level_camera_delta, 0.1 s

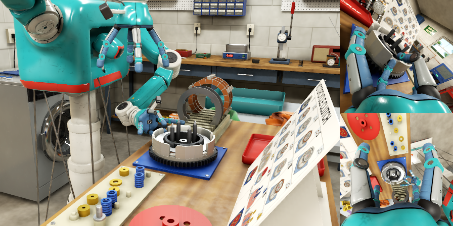R -78 92 719, -1 100 0, -24 -1 97, 126, tips 0 -73 123, 72 0 123, 0 72 123, -72 0 123. L -14 322 957, 63 -3 -77, -2 -100 2, 7, tips 0 11 122, 79 0 120, 0 -10 122, -86 0 117. Base. Camera 1242, 0 28 96, 100 -2 0

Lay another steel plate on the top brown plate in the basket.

R500500500 L493490510502505500507t500502501i515500491m500494501r491500493 B500500500
